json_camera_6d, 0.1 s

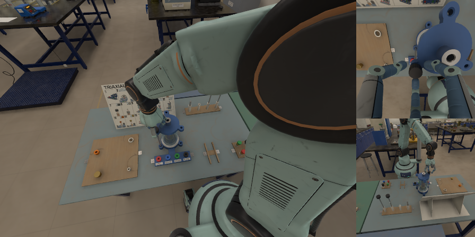R -107 50 561, 0 57 82, 93 31 -21, 43, tips 0 -30 146, 25 14 147, -26 15 146. Base. Camera 718, 0 -57 -82
{"arm": {"position": [-0.107, 0.050, 0.561], "rotation": [0.373, -0.762, 0.530, 0.928, 0.306, -0.212], "gripper": 0.043, "thumb": [0.000, -0.030, 0.146], "index": [0.025, 0.014, 0.147], "middle": [-0.026, 0.015, 0.146]}, "base": [0.000, 0.000, 0.000]}

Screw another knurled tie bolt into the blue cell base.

{"arm": {"position": [-0.107, 0.047, 0.557], "rotation": [0.372, -0.762, 0.530, 0.928, 0.306, -0.212], "gripper": 0.043, "thumb": [0.000, -0.030, 0.147], "index": [0.025, 0.014, 0.147], "middle": [-0.026, 0.014, 0.147]}, "base": [0.000, 0.000, 0.000]}
